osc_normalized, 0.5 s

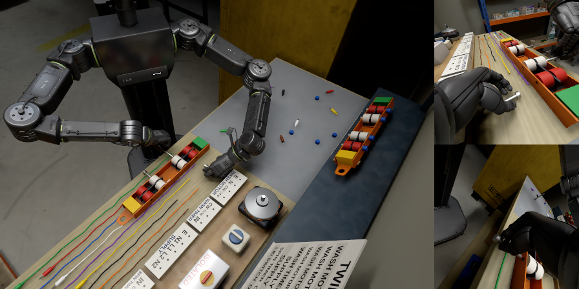R 372 -7 890, 7 4 -100, -46 89 0, 3, tips 11 29 105, 20 44 106, 5 45 105, -9 36 47, -18 35 43. L 512 136 876, -47 -28 -84, -51 86 0, 21, tips 12 -23 104, 20 -56 105, 5 -56 105, -8 -34 55, -18 -33 50. Base. Camera 1046 -38 1748, -57 22 -79, 35 94 1

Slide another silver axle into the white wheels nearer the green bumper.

[0.009, 0.001, 0.003, 0.000, 0.001, -0.014, 1.00, 0.000, 0.000, 0.000, 0.000, 0.000, 0.000, 0.000, 0.000, 0.000, 0.000, 0.000, 0.000, 0.000, 0.000, 0.000, 0.003, 0.000, 0.064, 0.000, 0.000, 0.000, 0.38, 0.000, 0.000, 0.000, 0.000, 0.000, 0.000, 0.000, 0.000, 0.000, 0.000, 0.000, 0.000, 0.000, 0.000, 0.000, 0.000, 0.000, 0.000]
